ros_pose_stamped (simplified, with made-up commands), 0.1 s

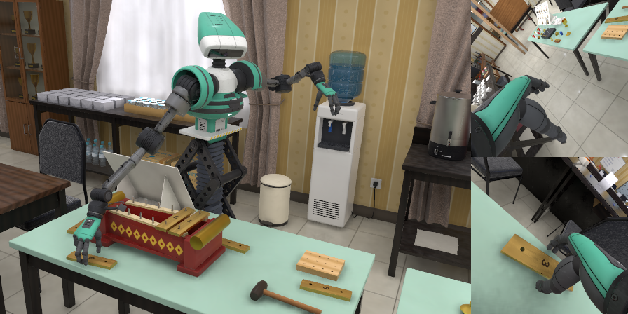R 68 -815 24, 1 0 -100, 29 -96 0, 71, tips 15 4 124, 24 89 125, 6 90 125, -10 41 66, -21 39 60. L 437 300 452, -1 0 -100, -97 24 1, 96, tips 15 12 123, 21 -106 124, 4 -106 125, -13 -107 122, -28 -104 102. Base. Camera 1282 -1667 867, -54 78 -30, 81 58 4
right_pose: {position: {x: 0.0680, y: -0.8149, z: 0.0241}, orientation: {x: 0.989, y: 0.147, z: 0.005, w: 0.001}}
right_gripper: {position: 0.0707}
right_thumb: {thumb_x: 0.0147, thumb_y: 0.0038, thumb_z: 0.1242}
right_index: {index_x: 0.0240, index_y: 0.0894, index_z: 0.1254}
right_middle: {middle_x: 0.0060, middle_y: 0.0895, middle_z: 0.1253}
right_ring: {ring_x: -0.0097, ring_y: 0.0406, ring_z: 0.0661}
right_little: {little_x: -0.0208, little_y: 0.0393, little_z: 0.0598}
left_pose: {position: {x: 0.4369, y: 0.2996, z: 0.4522}, orientation: {x: 0.615, y: -0.789, z: -0.003, w: 0.001}}
left_gripper: {position: 0.0960}
left_thumb: {thumb_x: 0.0151, thumb_y: 0.0120, thumb_z: 0.1231}
left_index: {index_x: 0.0211, index_y: -0.1057, index_z: 0.1242}
left_middle: {middle_x: 0.0040, middle_y: -0.1062, middle_z: 0.1253}
left_ring: {ring_x: -0.0125, ring_y: -0.1069, ring_z: 0.1215}
left_little: {little_x: -0.0281, little_y: -0.1044, little_z: 0.1022}
base: {forward: 0.0000, left: 0.0000, turn_left: 0.000}

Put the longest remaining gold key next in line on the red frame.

right_pose: {position: {x: 0.0678, y: -0.8147, z: 0.0186}, orientation: {x: 0.989, y: 0.147, z: 0.004, w: 0.002}}
right_gripper: {position: 0.0712}
right_thumb: {thumb_x: 0.0149, thumb_y: 0.0041, thumb_z: 0.1241}
right_index: {index_x: 0.0239, index_y: 0.0891, index_z: 0.1254}
right_middle: {middle_x: 0.0060, middle_y: 0.0892, middle_z: 0.1253}
right_ring: {ring_x: -0.0098, ring_y: 0.0407, ring_z: 0.0654}
right_little: {little_x: -0.0213, little_y: 0.0394, little_z: 0.0598}
left_pose: {position: {x: 0.4370, y: 0.2997, z: 0.4521}, orientation: {x: 0.615, y: -0.789, z: -0.003, w: 0.001}}
